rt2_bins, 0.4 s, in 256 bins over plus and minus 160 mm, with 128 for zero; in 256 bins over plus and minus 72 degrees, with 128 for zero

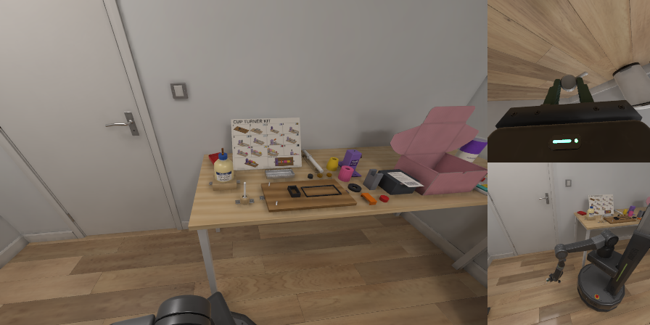R 442 474 229, 53 41 -74, -42 89 19, 32. Head -34 31. Camera -95 -48 1319, 71 -49 -51, -57 -82 0

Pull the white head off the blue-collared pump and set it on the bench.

0 152 138 189 118 143 147 205 128 128
